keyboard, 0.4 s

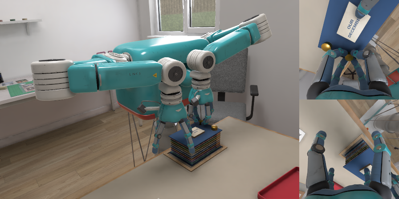R 45 358 581, 0 100 0, 78 0 62, 126, tips 0 -73 123, 72 0 123, 0 73 123, -72 0 123. L 153 362 700, 1 100 -1, -93 0 -36, 15, tips 0 14 122, 14 0 122, 0 -14 122, -15 0 122. Base. Camera 1308, -3 36 93, 100 8 0

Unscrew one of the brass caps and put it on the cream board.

R> middle 0 0 1 L> a1 w1 q43 j1 x15 thumb 0 -2 -2 index -3 0 -3 middle 0 3 -2 ring 3 0 -2
